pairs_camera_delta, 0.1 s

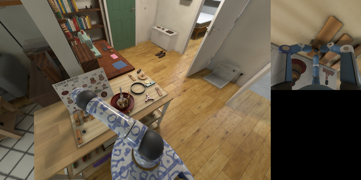R -422 193 925, -1 65 76, -82 43 -38, 26, tips 0 -21 132, 18 10 132, -18 11 133. Base. Camera 853, 0 -66 -75

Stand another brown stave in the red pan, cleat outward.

position x=+0 y=+4 z=+5 grip=+1 thumb thumb_x=+0 thumb_y=+0 thumb_z=+0 index index_x=+0 index_y=+0 index_z=+0 middle middle_x=+0 middle_y=+0 middle_z=+0 | base forward=+0 left=+0 turn_left=+0.0
